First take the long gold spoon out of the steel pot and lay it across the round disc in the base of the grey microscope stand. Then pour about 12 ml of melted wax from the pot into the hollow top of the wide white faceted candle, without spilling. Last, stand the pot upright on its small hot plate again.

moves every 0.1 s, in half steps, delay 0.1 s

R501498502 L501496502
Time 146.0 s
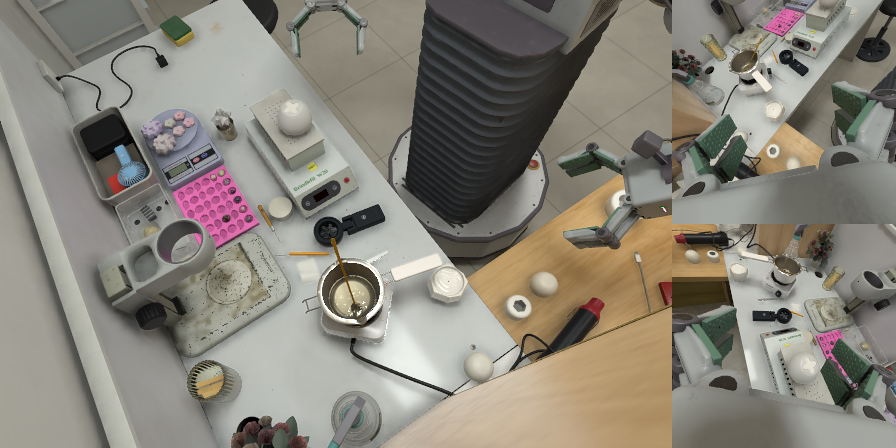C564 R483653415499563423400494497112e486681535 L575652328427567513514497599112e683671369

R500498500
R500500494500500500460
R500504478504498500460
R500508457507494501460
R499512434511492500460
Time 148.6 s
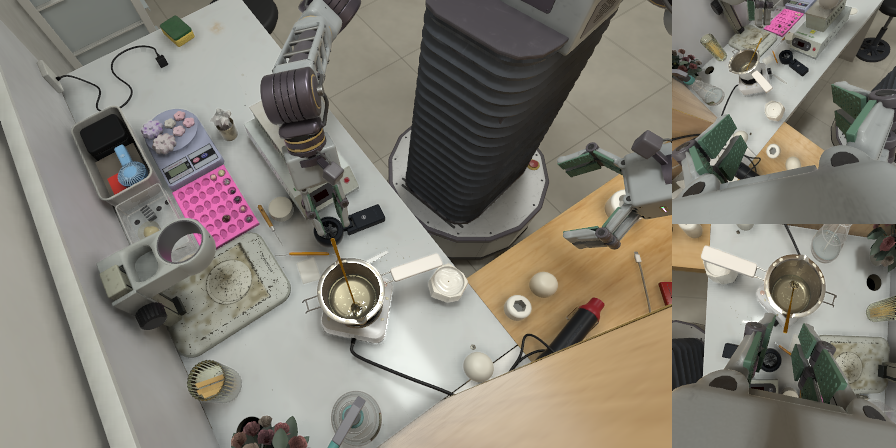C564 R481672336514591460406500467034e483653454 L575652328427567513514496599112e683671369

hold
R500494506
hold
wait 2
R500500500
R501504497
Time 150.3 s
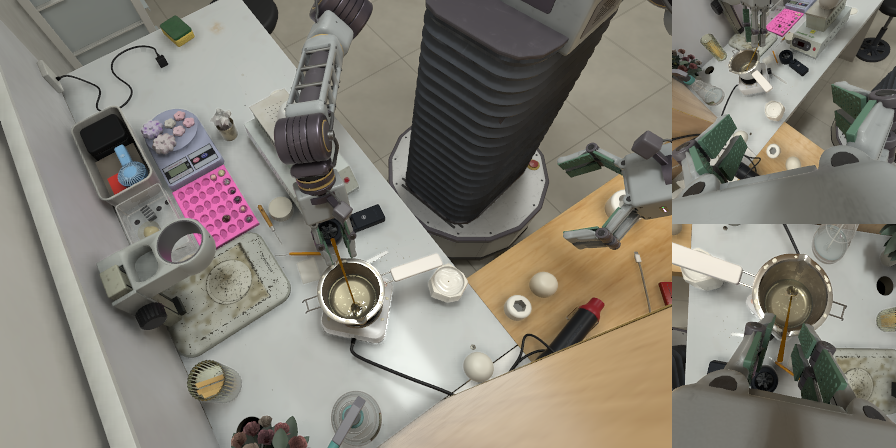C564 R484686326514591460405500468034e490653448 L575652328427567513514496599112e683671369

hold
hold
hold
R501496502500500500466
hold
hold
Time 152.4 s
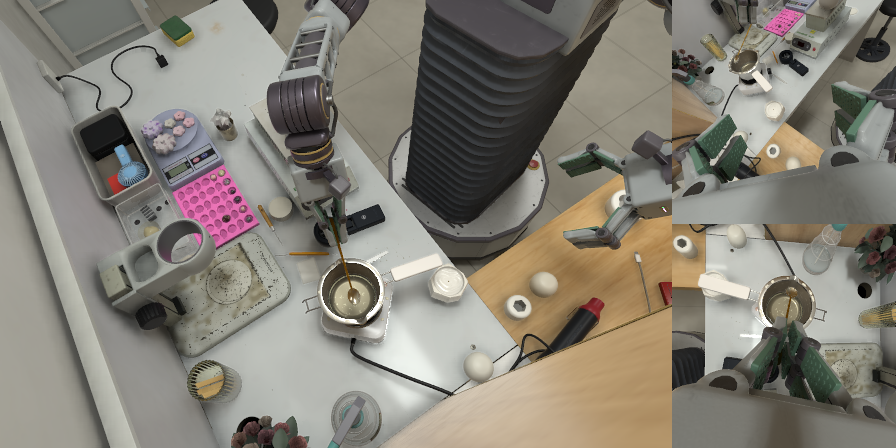C564 R484665328511590458403500476006e487646447 L575652328427567513514496599112e683671369

R489492504496536501500e503512503
R488494503498538501500e511512500
R489498504497538499500e508510499
R491498504496538500500
R489498504496538501500
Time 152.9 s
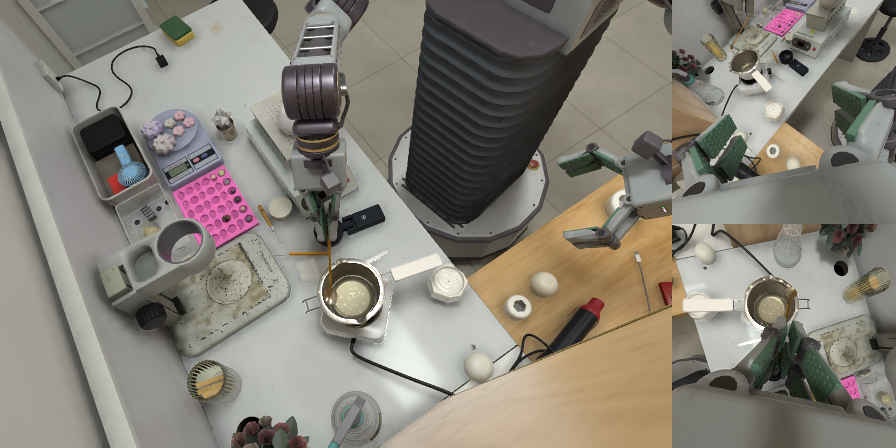C564 R481664328496589455400499508006e487650448 L575652328427567513514496599112e683671369

R489496504498538501500
R489496504496538501500e500494496
R488498503496538501500e492484501
R482506503493536503500e485484506
R474512506490534506500e482488509
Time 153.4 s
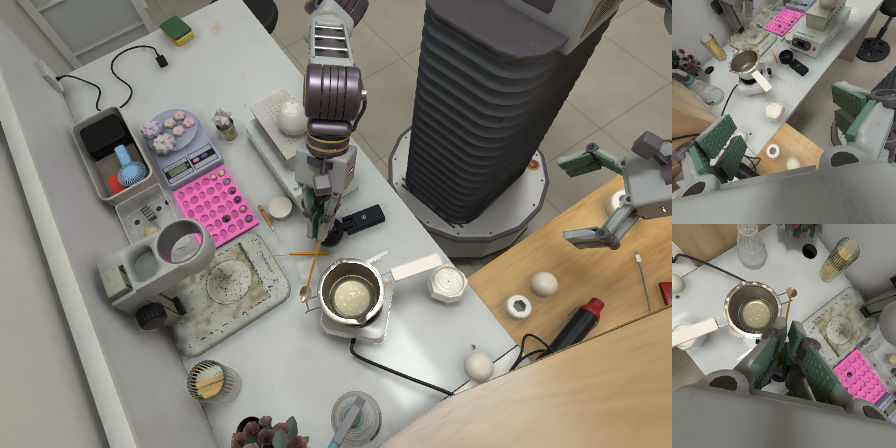C564 R478664328479587456409499541006e486648449 L575652328427567513514496599112e683671369

R468524506487532510500e483498516
R464530506486530512500e483498516
R461536505484530515500e483496516
R459538506483530516500e485494510
R459538506483530516500e490494508
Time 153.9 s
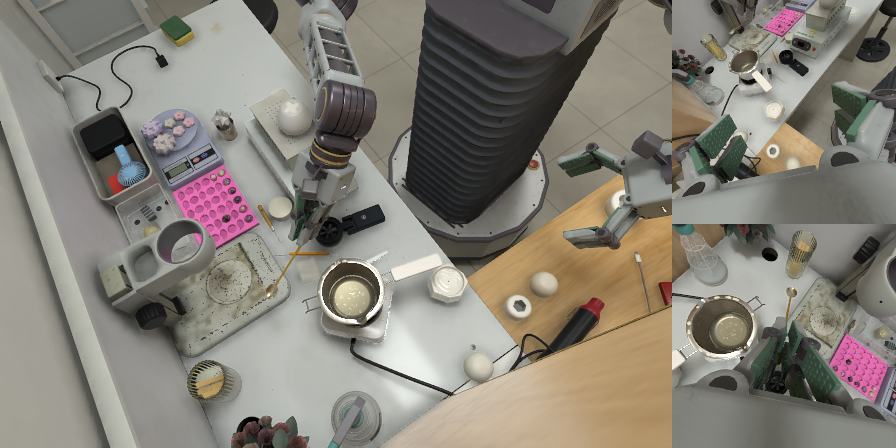C564 R469673329458578455424497565006e480647453 L575652328427567513514496599112e683671369

R458538508483530516500e494494502
R460538507483530517500e497486497
R457542506483528517500e499482492
R451548507486526514500e505480485
R445558509490524513500e512482480
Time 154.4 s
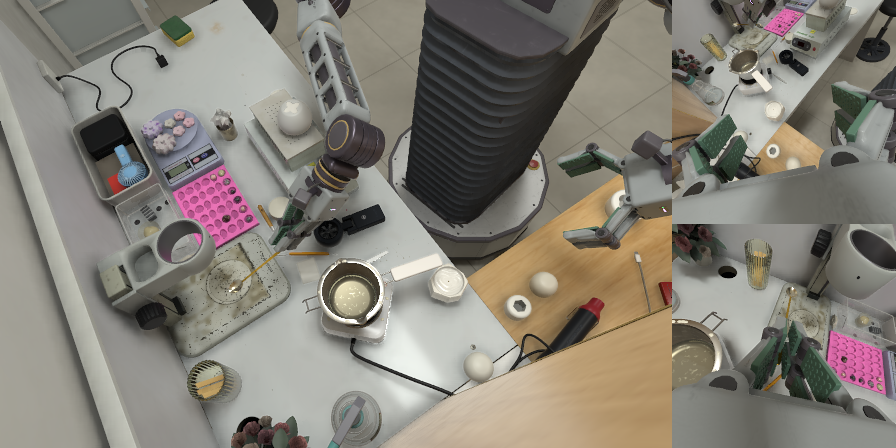C564 R458684330436564458444499583006e479644453 L575652328427567513514496599112e683671369

R441568509492520512500e517482474
R439572509493518509500e524484469
R444566510495516509500e530488468
R454552508494512507500e532492466
R472534505497508503500e529498475
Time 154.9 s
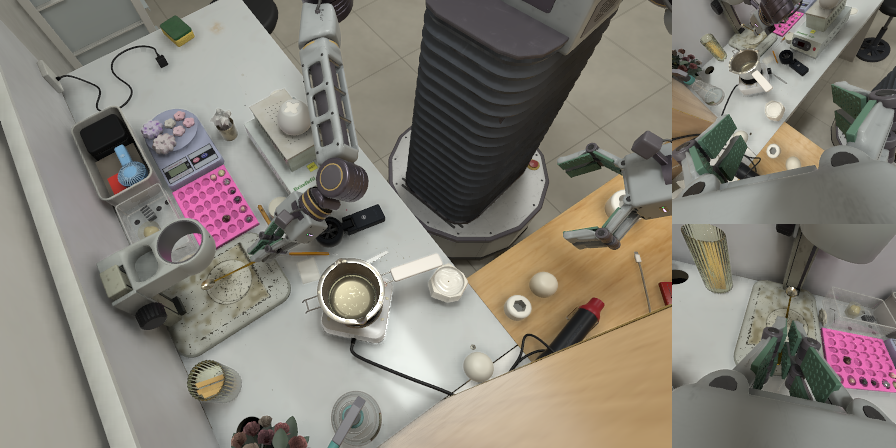C564 R442702331423554466459499591006e484640446 L575652328427568513514496599112e683671369

R484514504499504503500e521500483
hold
hold
hold
hold
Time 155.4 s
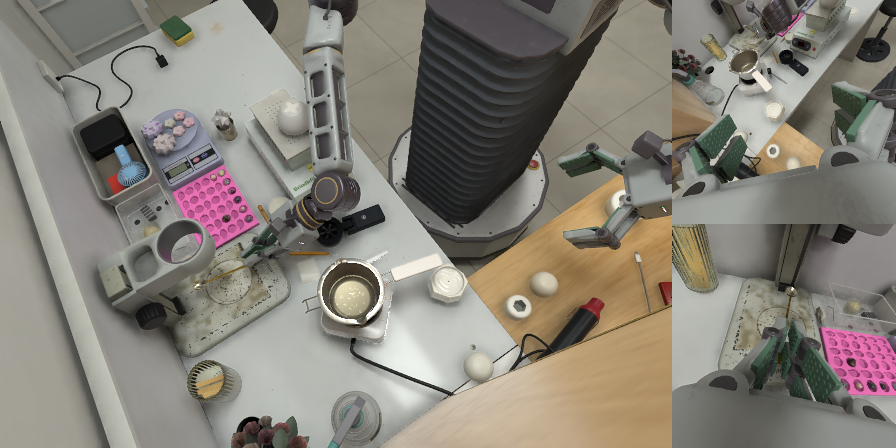C564 R439706331421553467461500592006e486640445 L575652328427567513514496599112e683671369

R499504503
R498510501e517502489
R496522500499500498500e523502482
R493526499e529506480
R494528500e529512482
